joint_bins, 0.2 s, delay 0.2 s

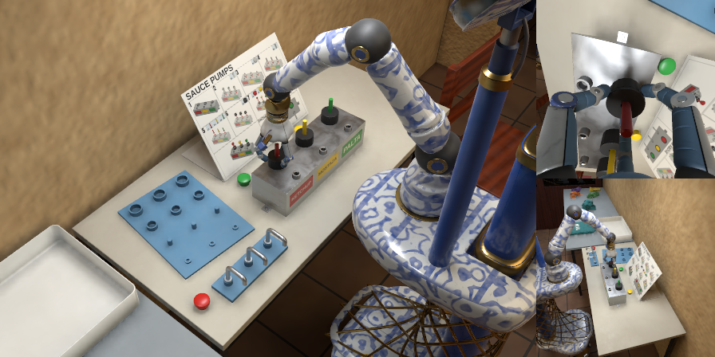R joints -26 30 -15 111 12 40 20, 481 99 938, 0 0 -100, 96 -30 0, 49, tips 0 -32 146, 28 16 146, -29 16 146. Torso joints 579. Base. Camera -317 1070 2153, 45 -53 -72, -77 -64 -1

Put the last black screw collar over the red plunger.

112 133 108 128 145 131 203 61 128 128 128 128 128 128 128 128 128 128 128 128 128
